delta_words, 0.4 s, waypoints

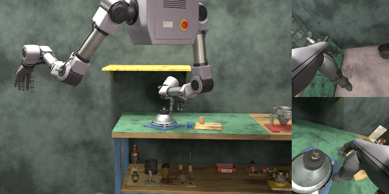R 183 427 2288, -8 98 20, 64 -10 76, 74, tips 15 2 125, 25 92 125, 5 92 126, -11 40 66, -27 38 59. L -612 257 1985, 0 100 0, 57 0 -82, 96, tips 15 12 123, 26 -105 124, 5 -106 125, -16 -106 122, -40 -102 103. Base. Camera 530, 0 15 99, 100 0 0

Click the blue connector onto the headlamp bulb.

R right 59 down 31 near 30 tipaway 12 cw 31 tipleft 2 close 11t500507500i499494500m500493500r500500500l500500500 L right 0 tipaway 0 B500500500
